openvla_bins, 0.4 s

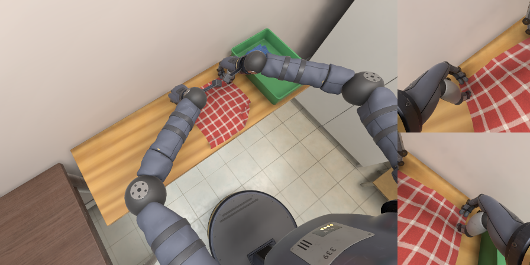R 116 -235 868, 1 35 94, -58 -77 29, 24, tips 15 27 124, 23 66 125, 6 66 125, -10 40 66, -21 39 59. L -56 -124 830, 1 34 94, 57 77 -29, 24, tips 15 -27 124, 23 -66 125, 6 -66 125, -10 -40 66, -21 -39 60. Base. Camera 751, -1 -34 -94

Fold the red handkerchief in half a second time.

126 118 104 128 128 128 64 128 128 128 129 128 128 128 128 128 128 128 128 128 128 128 125 120 103 128 128 128 65 128 128 128 128 128 128 128 128 128 128 128 128 128 128 128 128 128 128
